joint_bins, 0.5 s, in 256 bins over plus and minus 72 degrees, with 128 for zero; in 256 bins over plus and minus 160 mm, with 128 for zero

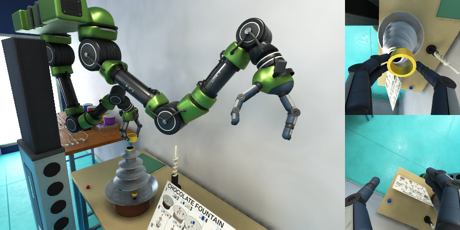R joints 75 52 93 -19 -108 147, 138 -828 668, -52 -4 -85, -38 90 19, 97, tips 0 -58 146, 12 56 147, -12 56 147. L joints -73 8 120 -37 -108 -124, 256 -166 416, -3 -7 -100, 100 0 -3, 49, tips 0 33 145, 12 -33 147, -12 -33 147. Torso joints 800. Base. Camera -315 -952 810, 72 63 -28, 66 -75 2

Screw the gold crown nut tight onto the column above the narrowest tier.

128 128 128 128 128 128 196 128 128 128 128 128 128 128 128 128 126 125 125 128 132 133 69 128 128 128 128 128 128 128 128 128 128 128 128 128
